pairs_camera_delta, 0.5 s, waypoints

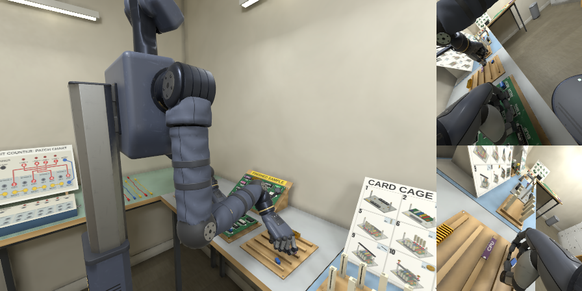R 218 365 675, 0 98 18, 61 14 -78, 11, tips 18 28 107, 18 64 108, 7 44 64, -10 42 57, -21 41 52. L -2 338 877, 0 98 18, -62 -14 77, 0, tips 18 -36 105, 19 -58 106, 7 -44 75, -10 -40 66, -21 -39 60. Base. Camera 506, 0 -98 -18

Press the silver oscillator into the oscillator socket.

R: position x=+0 y=-1 z=+0 rotation rx=+0.0 ry=+0.0 rz=-0.1 grip=-11 thumb thumb_x=-1 thumb_y=+5 thumb_z=-3 index index_x=+1 index_y=-8 index_z=-3 middle middle_x=+0 middle_y=+1 middle_z=-1 ring ring_x=+0 ring_y=+1 ring_z=-1 little little_x=+0 little_y=+0 little_z=+0 | L: position x=-2 y=-11 z=-1 rotation rx=+0.0 ry=+0.0 rz=-0.1 grip=+4 thumb thumb_x=+0 thumb_y=+3 thumb_z=+2 index index_x=-1 index_y=-3 index_z=+2 ring ring_x=+0 ring_y=+0 ring_z=+0 little little_x=+0 little_y=+0 little_z=+0 | base forward=+0 left=+0 turn_left=+0.0
